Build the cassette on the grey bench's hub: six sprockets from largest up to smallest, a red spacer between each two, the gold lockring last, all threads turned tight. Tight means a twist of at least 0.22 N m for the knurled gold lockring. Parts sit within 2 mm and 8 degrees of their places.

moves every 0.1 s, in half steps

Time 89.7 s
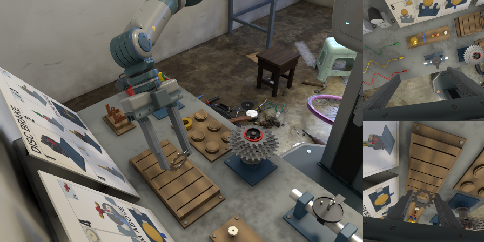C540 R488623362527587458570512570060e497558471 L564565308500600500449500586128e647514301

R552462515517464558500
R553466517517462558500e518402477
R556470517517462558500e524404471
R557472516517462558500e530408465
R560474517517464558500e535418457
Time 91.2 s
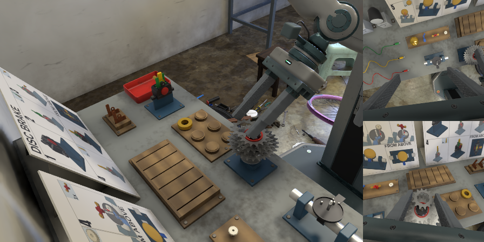C540 R525608370433569474468505595060e527510440 L564565308500600500449500586128e647514301

R536518513505488520500
R520522509
R508516505
hold
hold
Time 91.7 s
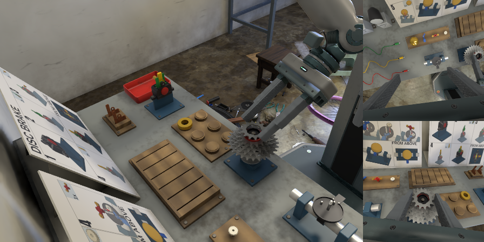C540 R530611371428564472463500593060e532511433 L563565308500600500449500586128e646514301

hold
R502502503499498503500e493514497
R502506503e488526496
R502510503499498503500e482532497
R501508502e481530500
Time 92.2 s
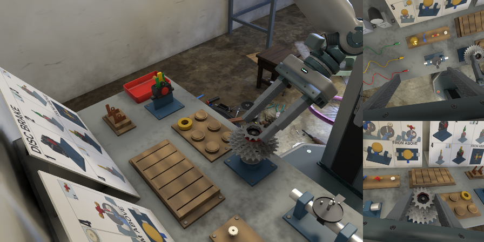C540 R530612371428563471462500593060e531514433 L564565308500600500449500586128e647514301

R499508503e486526500
R500508504
R502504503
hold
hold
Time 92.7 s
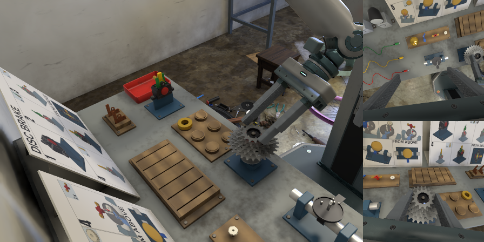C540 R530614371428563471462500593060e529517432 L564565308500600500449500586128e647514301

R501498502500500500512
hold
hold
hold
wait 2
R490482514502496499500
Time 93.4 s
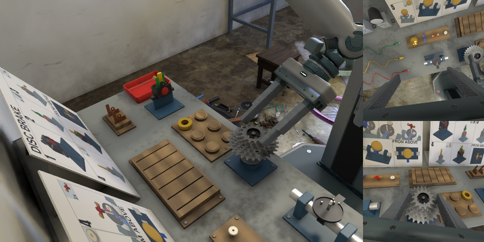C540 R530614371428563471462499593072e529517432 L564565308500600500449500586128e647514301

R475468528506492494486
R456470546516478488500
R439486561527466479500e428460637
R430502569534456474500e422468659
R427508572536452471500e430476664
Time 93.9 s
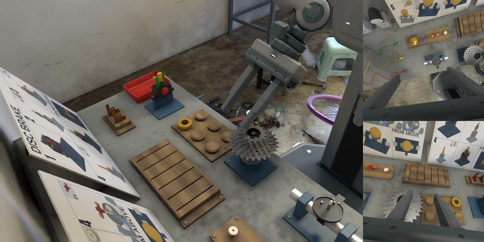C540 R519611382442576469443491582058e518509454 L563565309500600500449500586128e647514301

R430510572538450470500e442486656
R430510572538450470500e456492641
R430510569536452471500
R432510568537452472500
R433512566535452473500e463546580
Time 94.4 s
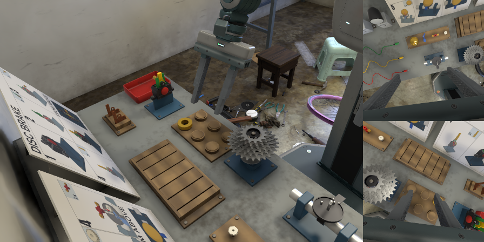C540 R503613397471593477416487553058e508508483 L564565308500600500449500586128e647514301

R433518566535452473500e458568564
R438534562536452471500e458582538
R444550558538452470500
R459566544532458475500
R476574529524468482500
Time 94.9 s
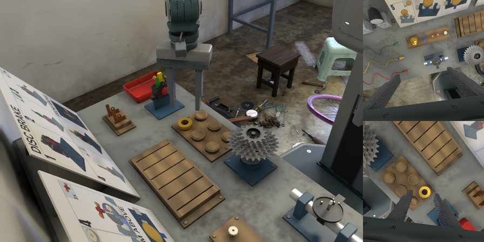C540 R491623408496600496402497520058e500523490 L563565309500600500449500586128e647514301

R489566516514480492500
R496546509507490496500
R499524506
hold
hold
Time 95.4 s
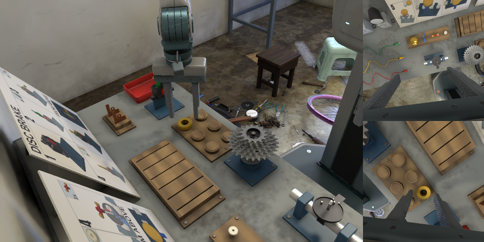C540 R490631410500600501401500513058e498530487 L564565309500600500449500586128e647514301

hold
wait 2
R501512502
R499526503
R500536504
R499534503
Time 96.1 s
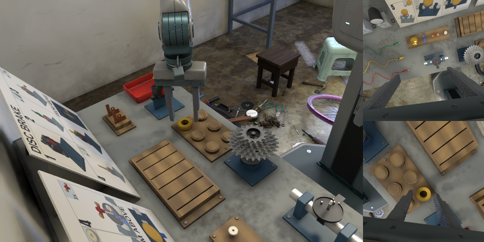C540 R490635410500600501401500513058e498532487 L564565308500600500449500586128e647514301

R501524502
R501516502
hold
R502502503
hold
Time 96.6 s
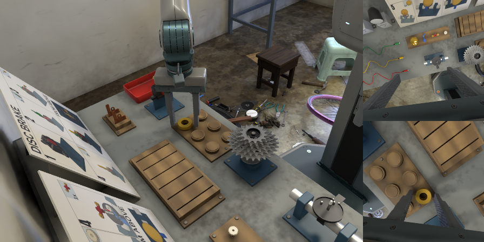C540 R490639410500600501401499513058e497534486 L564565308500600500449500586128e647514301

R501500502498500501476
R501498502
hold
hold
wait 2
R501470502500496500500
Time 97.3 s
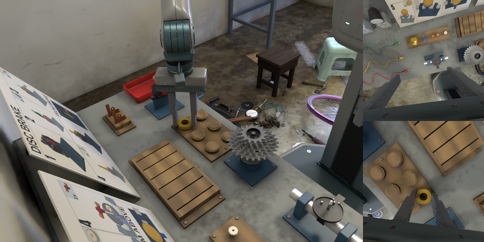C540 R490639410499600500401499513042e497534486 L564565308500600500449500586128e647514301

R501442502500486500500e508470505
R506412499500456500500
R515400493502424499500
R528398480502402499500
R540408466500392500500
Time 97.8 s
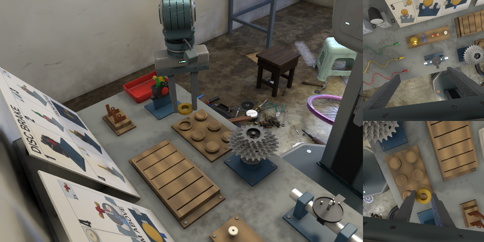C540 R492622408499600500403499476042e499527489 L564565309500600500449500586128e647514301

R558430450500388500500e511482460
R570450438500386500500e512490443
R578466432500386500500e512498432
R580476429500386500500e512508429
R581482430500386500500e513512426
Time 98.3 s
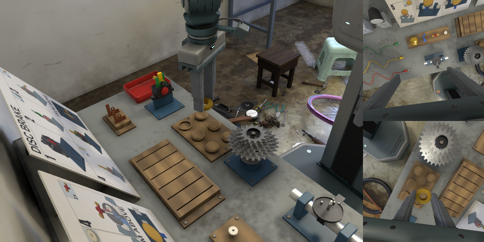C540 R506611395499600500453499412042e502524478 L564565308500600500449500586128e647514301

R581484430500388500500e515516422
R581482430500388500500e519516420
R582484428500388500500e521516421
R581488430500394500500e525518419
R576494434499406498500e525520423
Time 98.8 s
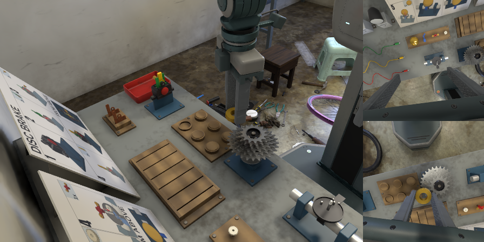C540 R523608379500600500534500406042e506526462 L564565308500600500449500586128e647514301

R558506452499434498500
R538518470
R518520487498488501500
R507514496
hold
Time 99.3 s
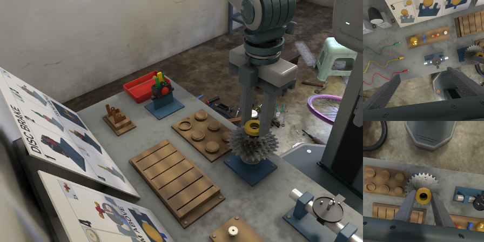C540 R531611372500600499560499420042e509529453 L564565308500600500449500586128e647514301

R502500503500500500500
hold
hold
hold
R499502503
R500506504
